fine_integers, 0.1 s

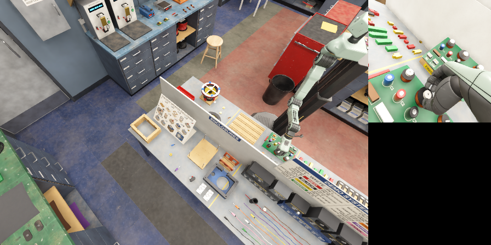R 118 664 910, 0 2 -100, 6 100 2, 28, tips 17 32 148, 31 79 150, 7 79 150, -14 50 72. Base. Camera 785 1423 2331, 15 -45 -88, -93 -35 2
11848,66376,90971,-896,-31376,-384,2779,1726,3199,14826,3072,7870,14974,705,7906,14953,-1353,5023,7206,0,0,0

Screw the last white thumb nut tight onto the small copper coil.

11964,66270,92883,-896,-31376,-393,2990,1846,3109,14860,3072,7937,14976,704,7978,14954,-1353,4921,7843,-3,0,2
